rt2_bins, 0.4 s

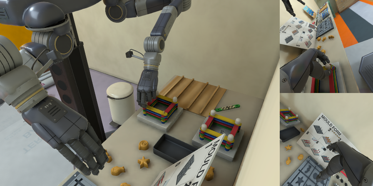R 371 -473 1053, 0 0 -100, 100 0 0, 96, tips 15 -12 123, 21 106 124, 4 106 125, -13 107 122, -28 104 102. L 330 -66 874, 0 0 -100, -12 99 0, 20, tips 14 -30 124, 24 -64 125, 6 -66 125, -10 -41 64, -21 -39 58. Base. Camera 629 -660 1397, -38 72 -58, 90 43 -7

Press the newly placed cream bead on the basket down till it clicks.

0 128 128 128 128 128 128 0 128 128 128 128 128 128 128 128 128 128 128 128 128 128 128 128 128 135 128 128 128 190 128 128 128 128 127 128 128 128 128 128 128 129 128 128 129 128 128 128
